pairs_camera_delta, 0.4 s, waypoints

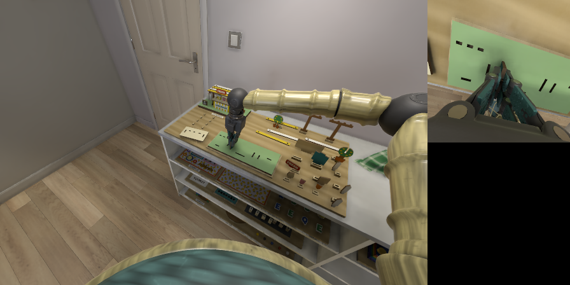R 97 -9 812, 0 72 70, 84 37 -39, 5. Base. Head 9 44. Camera 630, 0 -72 -69

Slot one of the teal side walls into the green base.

position x=+0 y=+4 z=+4 rotation rx=+0.0 ry=-0.1 rz=+0.1 grip=+11 | base forward=+0 left=+0 turn_left=+0.0 | head pan=+0.1 tilt=+0.0
